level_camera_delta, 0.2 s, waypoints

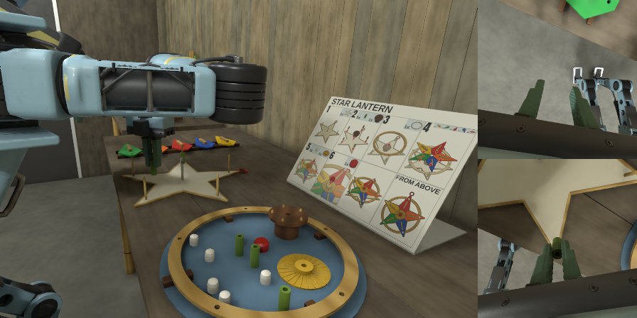R -214 236 705, 1 100 -1, 93 -2 -35, 14. L -569 184 1024, -1 100 -1, 57 0 -82, 40. Base. Camera 338, 1 30 95, 100 -3 0

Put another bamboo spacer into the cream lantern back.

R465496553501494500486 L500499500500500500500 B500500500
